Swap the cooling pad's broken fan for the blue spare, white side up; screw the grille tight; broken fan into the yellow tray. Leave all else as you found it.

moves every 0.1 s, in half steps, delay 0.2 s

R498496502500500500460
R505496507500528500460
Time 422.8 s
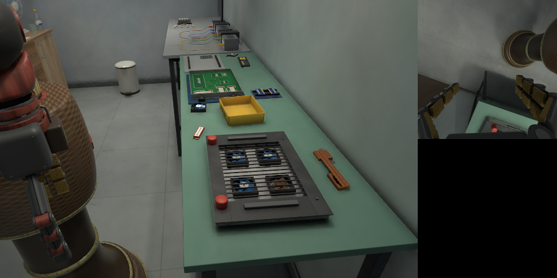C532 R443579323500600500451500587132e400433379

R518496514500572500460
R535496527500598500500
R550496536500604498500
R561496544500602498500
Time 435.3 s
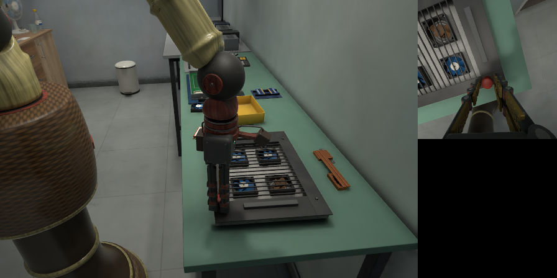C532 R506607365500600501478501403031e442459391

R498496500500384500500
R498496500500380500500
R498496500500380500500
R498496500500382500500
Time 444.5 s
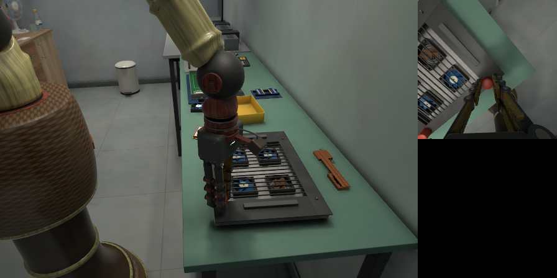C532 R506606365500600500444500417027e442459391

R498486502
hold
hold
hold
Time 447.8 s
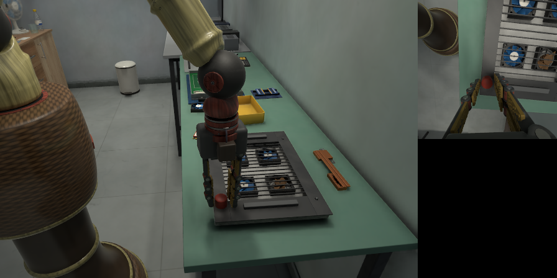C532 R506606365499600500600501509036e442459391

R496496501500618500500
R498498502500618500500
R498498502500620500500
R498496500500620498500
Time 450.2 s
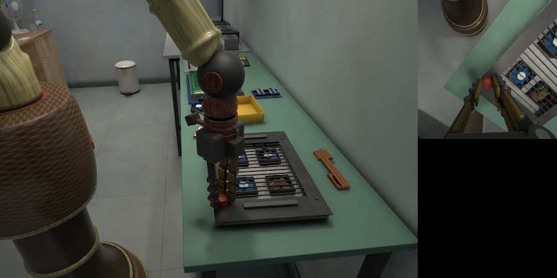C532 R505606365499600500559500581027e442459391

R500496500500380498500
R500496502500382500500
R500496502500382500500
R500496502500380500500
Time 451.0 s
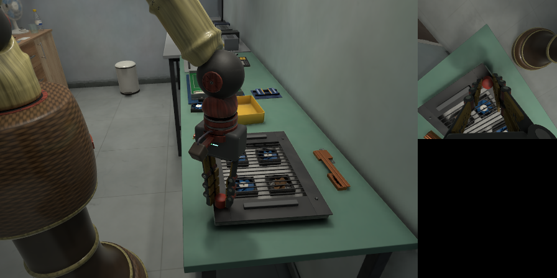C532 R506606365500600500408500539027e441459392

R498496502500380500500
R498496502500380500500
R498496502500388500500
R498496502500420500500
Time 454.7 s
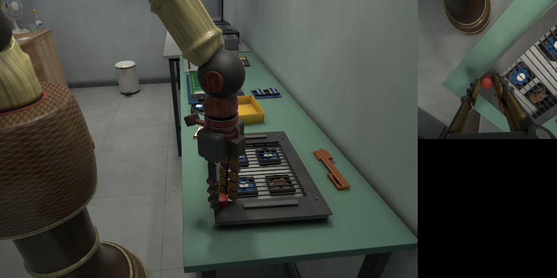C532 R506606365500600500572500570036e442458391

R498496502500618498500
R496496500500618498500
R496496500500620500500
R498496502500620500500
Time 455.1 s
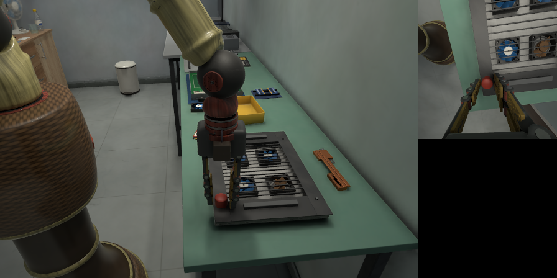C532 R506606365500600500599500487036e442458391

R498496502500620498500
R498496502500618498500
R498496500500618500500
R498496500500614500487
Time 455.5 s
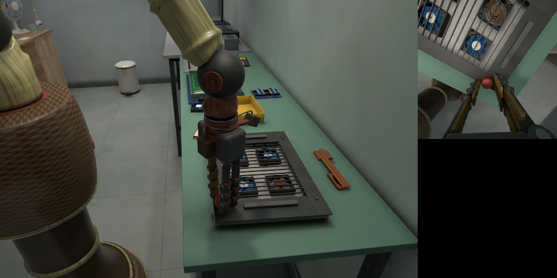C532 R506606365500600500551500414036e442458391

R498496502500584500500
R498496502500548500500
hold
R496496501500494498500
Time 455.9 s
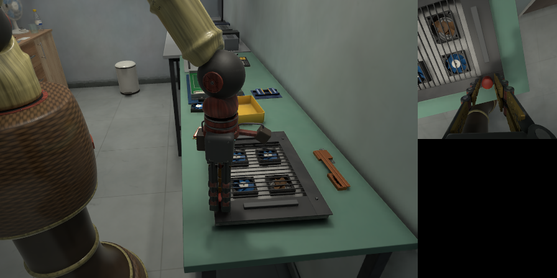C532 R506606365499600500482500402036e442458391

R496496501500448498500
R496496501500404500500
R496496501500384500500
R496496500500380500500
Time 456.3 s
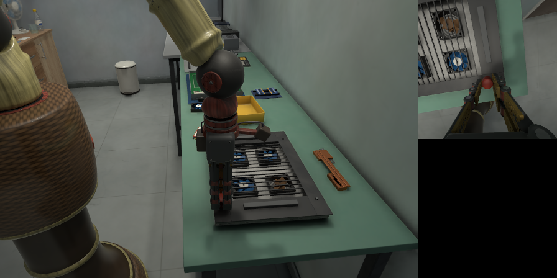C532 R506606365500600500504500400027e442458391

R496496500500380500500
R498496500498380500500
R498496500498380500500
R498496500500382500500
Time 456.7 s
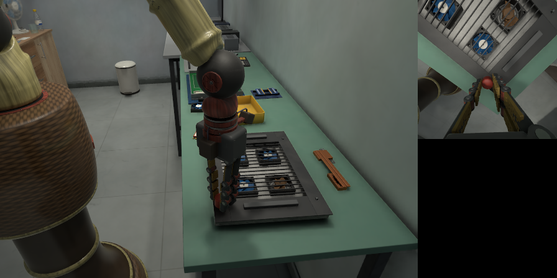C532 R506606365500600500581500441027e442458391

R498496500500382500500
R498496500500380500500
R498496500498380500500
R498496500498382500500
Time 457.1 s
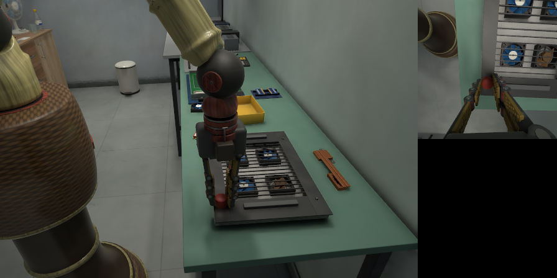C532 R506606365500600500596500526027e442458391

R500496500500382500500
R500496500500380500500
R500496500500380500500
R500496500500382500500
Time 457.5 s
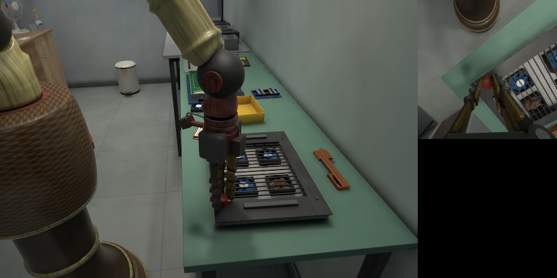C532 R505606365499600500539500592027e442458391

R500496500500382498500
R500496502500380498500
R500496502498380498500
R500496502498380500500
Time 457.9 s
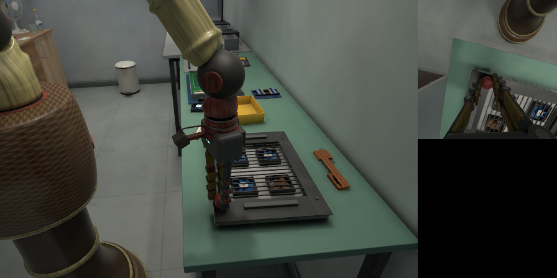C532 R505606364500600500452500588027e442459391

R498494502500382500500
R498494502500382500500
R498496502500380500500
R498496502500380500500
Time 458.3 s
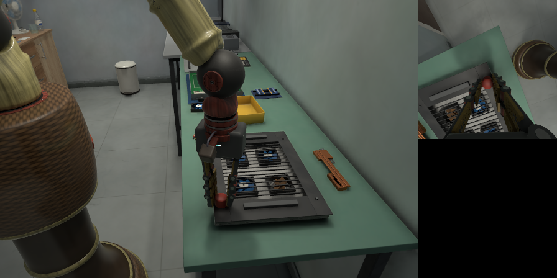C532 R506606364500600500402500517027e442458391

R498496502502382500500
R498496502502388500500
R496496501500418500500
R496494501500456498500
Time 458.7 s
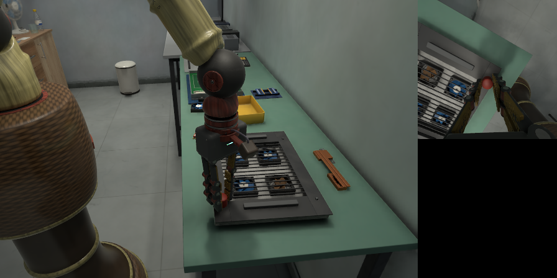C532 R506606365500600500425500434027e442458391

R498490502500482498500
R498488502
R498490500
hold
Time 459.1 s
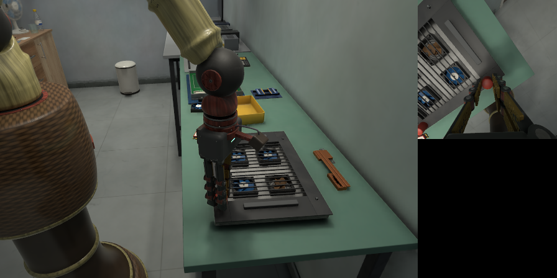C532 R506605365500600500448500414027e441458391

hold
hold
R493480495500528500500
R488466484500560500500
R475466459500582500500
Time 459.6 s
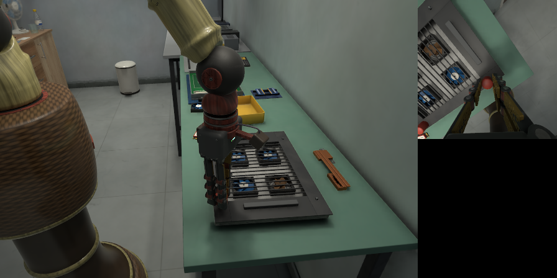C532 R506604365500600500448500414027e441458391

R462482433500596500500
R454502416500602500500
R456520418500602500500
R469542444500602500500
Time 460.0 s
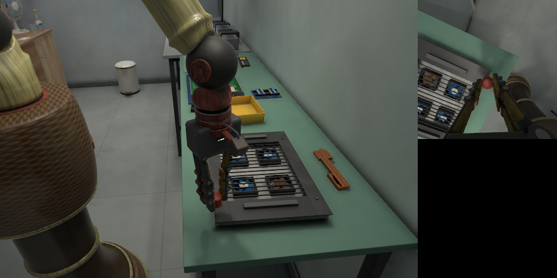C532 R501599356501600500410501457027e436454388

R483554474498602500500
R493552493498602502500
R498538502498598500500
R498524504500576500500
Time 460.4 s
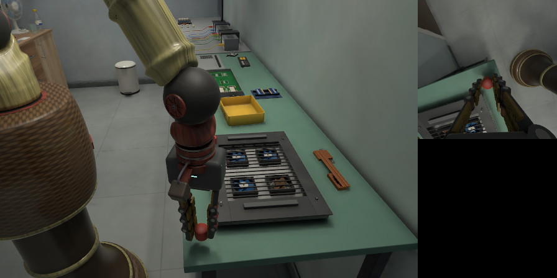C532 R495608343500600501405500532027e436460379

R496512501500550500500
R496502500500526500500
hold
hold
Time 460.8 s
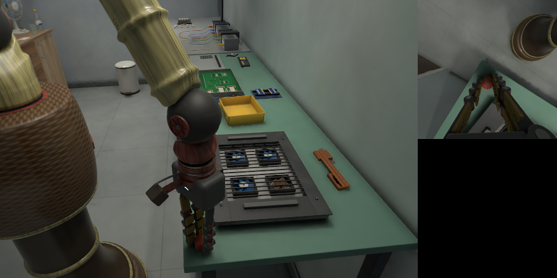C532 R495614343500600500438500579027e439464378

R498500502500500500515
Re513496494
hold
hold
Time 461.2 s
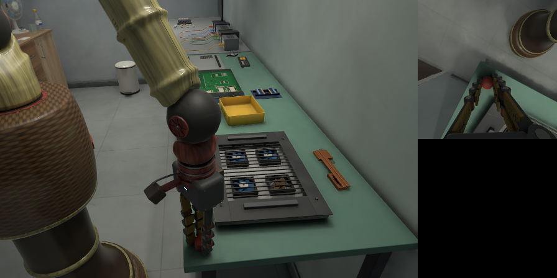C532 R495614343500600500442500581027e439464378

hold
Re508498497
hold
hold
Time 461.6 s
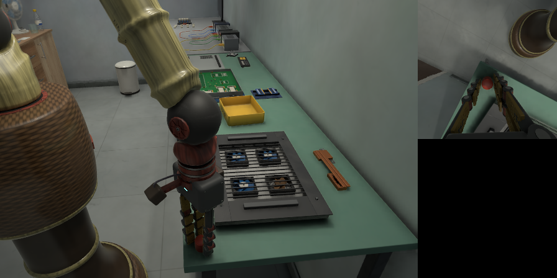C532 R495615343500600500442500581037e439464377

hold
hold
R498476500500540498500
R498450504500580498500
R498424518500596500500
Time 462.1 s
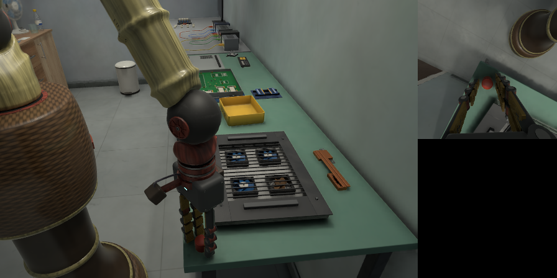C532 R495615343500600500442500581042e440464377

R501414538500596500504
R505432571500596500500
R508462600500598500500
R508486614502598500500
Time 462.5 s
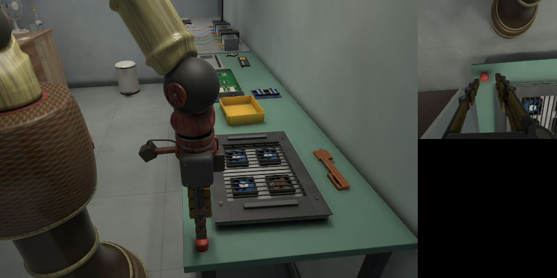C532 R495601347500600500504500600042e435454383

R510494616502596500500
R505498618502596500500
R505498618502596500500
R505496618502596498500
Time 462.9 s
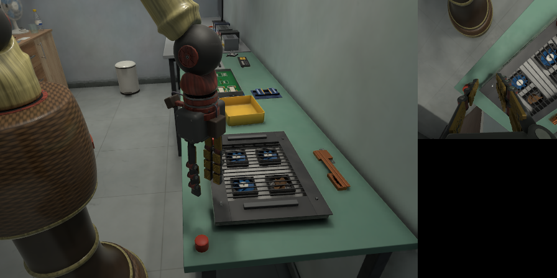C532 R497596370500600499570501572046e434448396

R507496618502598498500
R507498618502598498500
R507498618502596500500
R506498614502596500500
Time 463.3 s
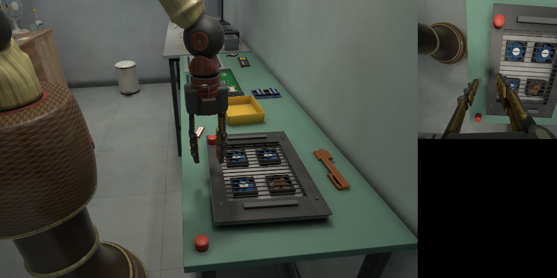C532 R499596396500600499600500507046e435446409

R505496605502598498500
R503496587502598498500
R503496569502592498500
R502498547502572498500
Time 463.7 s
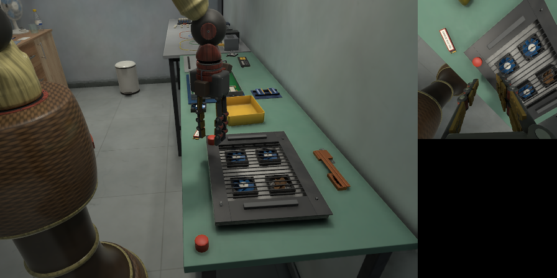C532 R501597420499600499579500438046e436445422

R501498526502548498500
R499496512502524498500
R498496504502508500500
hold
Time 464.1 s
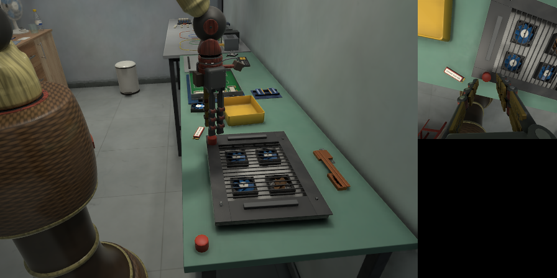C532 R502597431500600499535500406046e436446427

hold
hold
hold
hold
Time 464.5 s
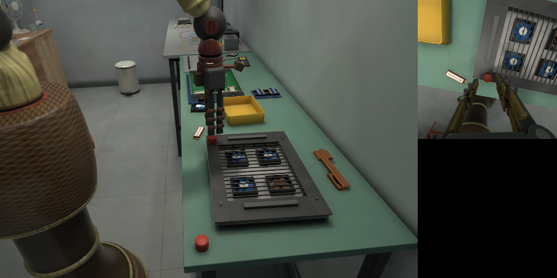C532 R502597431499600500532500405046e437446427

R496512500500512500494
R496530500500522500500
R496540500500516500500
R498538500500506498500
R498528500
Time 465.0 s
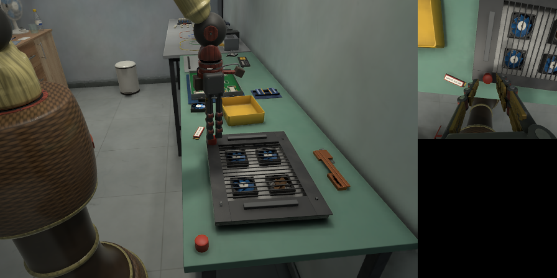C532 R501601431499600500522501403046e438448427

R496516501
R496506501
hold
hold
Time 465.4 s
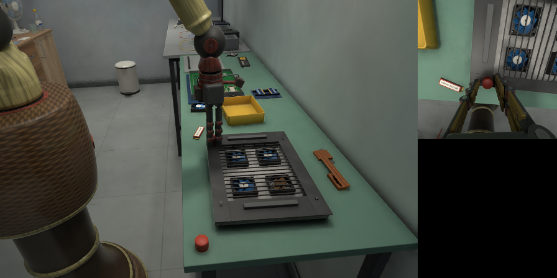C532 R501607431500600501521501402040e442452427

R498496500500500500477
hold
hold
hold
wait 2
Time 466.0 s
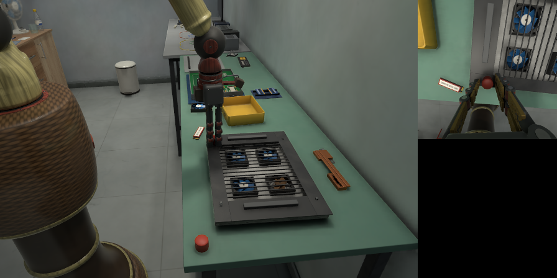C532 R501608431500600501521501402040e442452427

hold
hold
hold
hold
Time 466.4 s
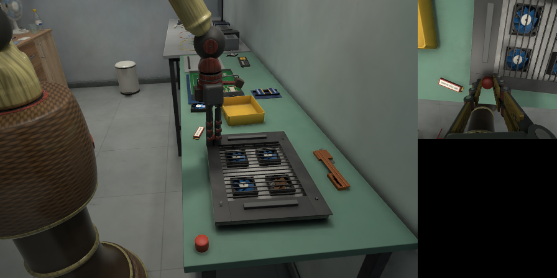C532 R501608431500600501521501402027e442452427

hold
hold
R498496500498458500500
R498496500498422500500
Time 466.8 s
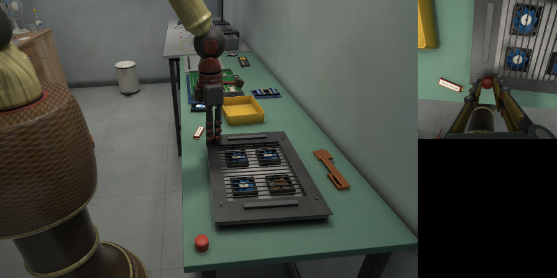C532 R501608431500600501521501402026e442452427

R498496500498442500500
R498496502498478500500
Re510498503
hold
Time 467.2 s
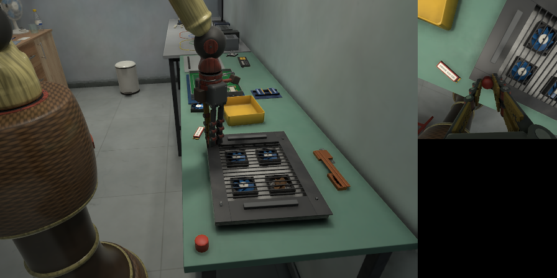C532 R501608431499600501556501417026e442453427

hold
R498496500498452498500
R498494500498400498500
R498494502498382500500
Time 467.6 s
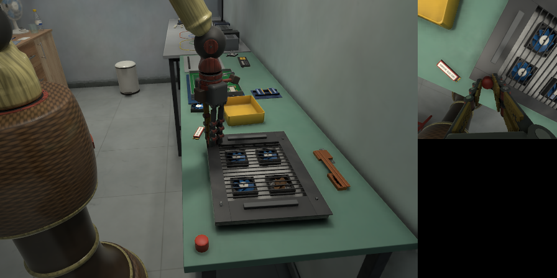C532 R501608431499600501560501420026e443452428

R498494502498382498500
R498494502500382498500
R498494502500380498500
R498494502500380498500
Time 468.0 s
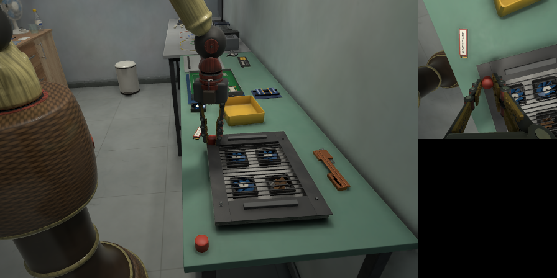C532 R501608431499600500600501496026e443452428

R498494502500382498500
R498494502500382500500
R498494502500380500500
R498494502500380500500
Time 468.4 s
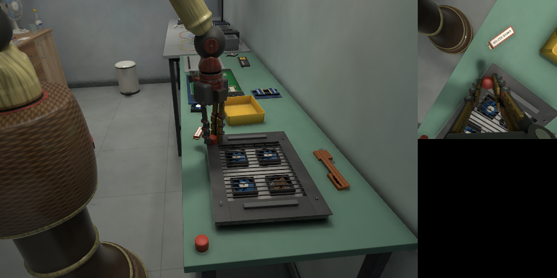C532 R501607431499600499566501575026e442452428

R498494502500382500500
R496494501500382500500
R496494501500380500500
R496494501500380500500
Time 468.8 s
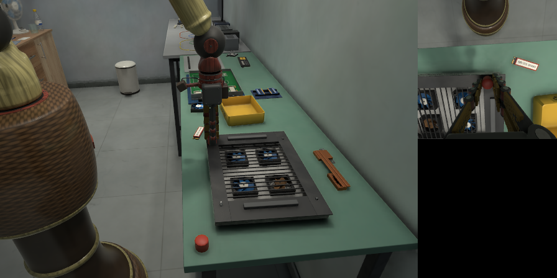C532 R502607431500600500482500598026e442452428

R496494501500382500500
R496494501500382500500
R496494501500380500500
R496494501500380500500
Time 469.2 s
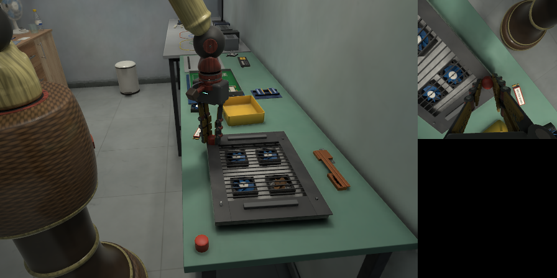C532 R502607431500600500412500547026e442452428

R496494501498382500500
R496494500498382500500
R496494500498380500500
R496494500498380500500
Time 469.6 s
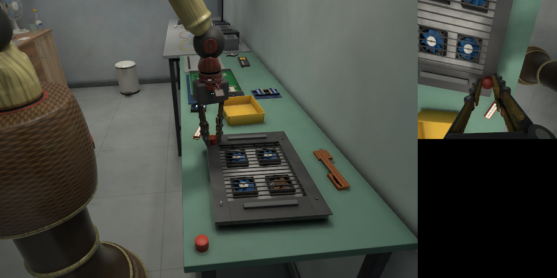C532 R502607431500600500408501460026e442452428

R498494500498386500510
R498494500498410500500
R498494500498438500500
R498494500498468500500
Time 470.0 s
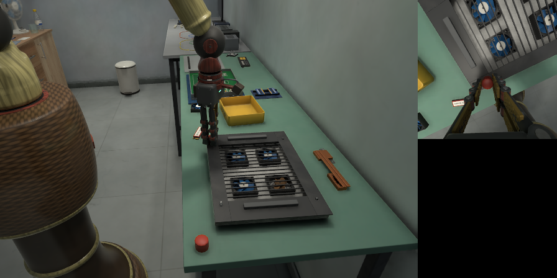C532 R501607431500600501471501404026e442452427

hold
hold
hold
hold
R496498501500550500500
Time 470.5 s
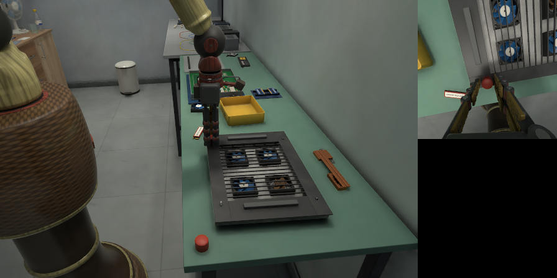C532 R502607431500600500491500400036e442452428

R496498501500600500500
R498498502500618498500
R498496500500618498500
R498496500500618500500
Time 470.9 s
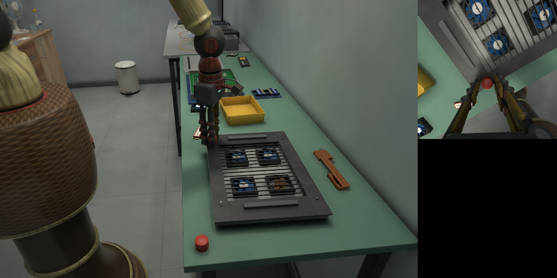C532 R501607431500600500446500416036e442452428

R498496500500620500500
R498496502500620500500
R496496501500620500500
R498496500500620498500
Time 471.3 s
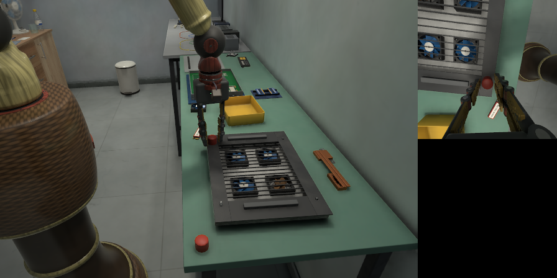C532 R502607431500600500401500490036e442452428

R498496500500618498500
R496496501500618500500
R496498501500620500500
R498498500500620500500
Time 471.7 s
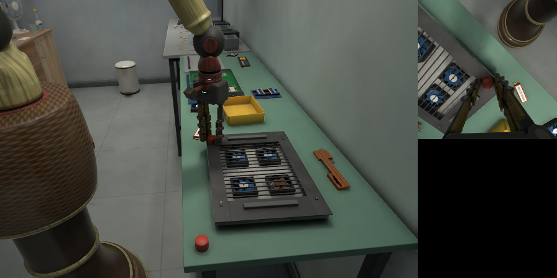C532 R501607431500600500430500572036e441452428

R498496500502618500500
R496496500502618500500
R496496500500620500500
R498496502500620500500
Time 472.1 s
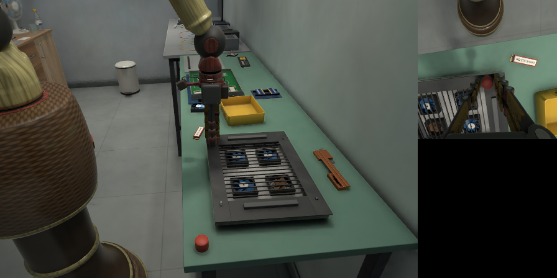C532 R502607431500600500513500599036e442452428

R498496502500618500500
R496498501500618500500
R496498500500620498500
R498496500500620498500
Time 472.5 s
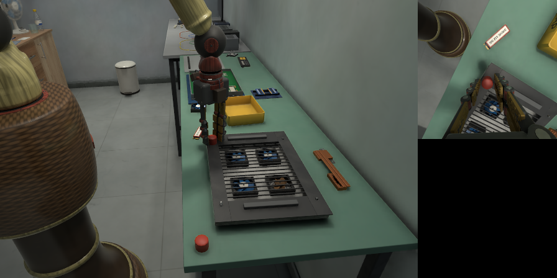C532 R501607431499600500586501552036e442452428

R498496502500618500500
R498496502500618500500
R498498502500620500500
R496496500500620500500
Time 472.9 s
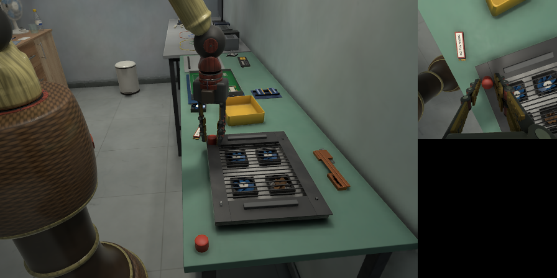C532 R501607431500600500594500465036e442452428

R496496500500612500487
R498496502500582500500
R498496502500548500500
hold
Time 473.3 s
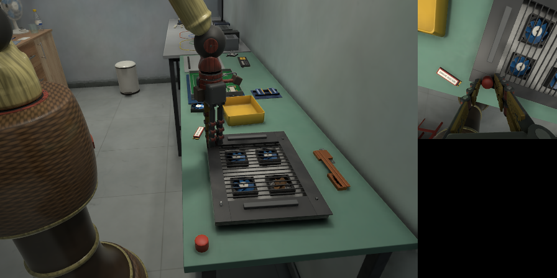C532 R501607431499600500536500407036e441453427

R498496500500494498500
R498496500500448498500
R498496500500404500500
R498496500498384500496
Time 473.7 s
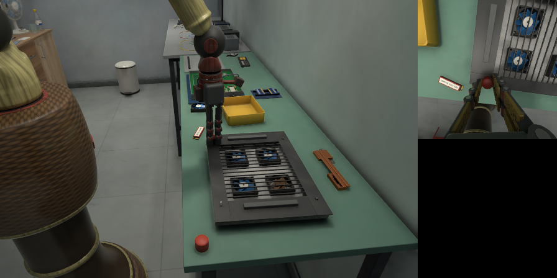C532 R501607431500600501530501405027e441452427

R498496500498380500500
R498496500500380500500
R498496502500382500500
R498496502500382500500
